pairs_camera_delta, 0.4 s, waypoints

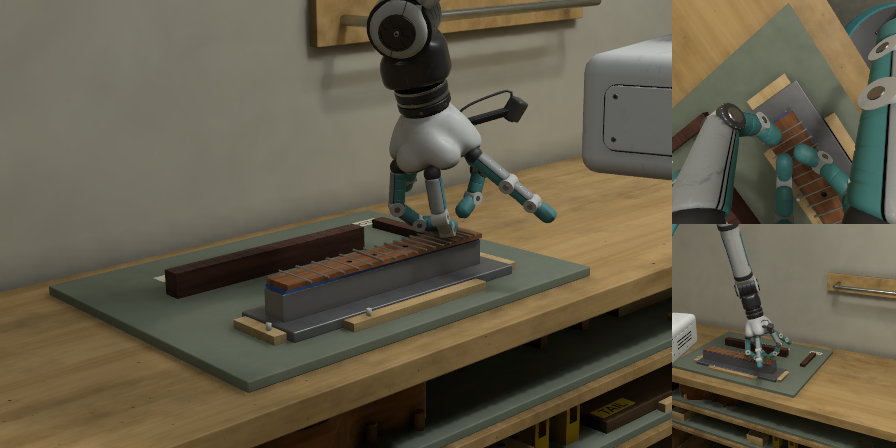R 138 -1 1310, 26 86 43, -72 47 -52, 21, tips 0 -18 133, 113 -37 129, 10 16 134, -11 15 134, -113 -37 129. Base. Camera 415, -2 -97 -26

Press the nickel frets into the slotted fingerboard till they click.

position x=+6 y=+10 z=+9 rotation rx=+0.3 ry=+0.1 rz=-0.2 grip=+1 thumb thumb_x=+0 thumb_y=+0 thumb_z=+0 index index_x=+0 index_y=+0 index_z=+0 middle middle_x=+0 middle_y=-1 middle_z=-1 ring ring_x=+0 ring_y=+0 ring_z=-1 little little_x=+1 little_y=+0 little_z=+0 | base forward=+0 left=+0 turn_left=+0.0
